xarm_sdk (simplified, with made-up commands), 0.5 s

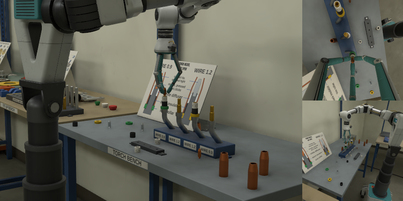R 519 -62 198, 0 0 -100, -58 82 0, 13, tips 0 -13 199, 11 6 199, -11 7 199. Base. Camera -884 -1366 482, 70 69 -17, 70 -71 1
arm.set_servo_cartesian([519.3, -62.3, 197.6, 179.9, 0.1, -144.8])
arm.set_gripper_position(64)
arm.move_thumb(0.0, -13.5, 198.7)
arm.move_index(10.8, 5.9, 199.0)
arm.move_middle(-11.5, 6.7, 198.5)
base.move(0.0, 0.0, 0.0)

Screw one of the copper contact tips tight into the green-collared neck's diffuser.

arm.set_servo_cartesian([519.3, -62.1, 196.8, 180.0, 0.0, -70.7])
arm.set_gripper_position(84)
arm.move_thumb(0.0, -15.0, 199.2)
arm.move_index(12.8, 7.2, 199.0)
arm.move_middle(-12.9, 7.7, 199.6)
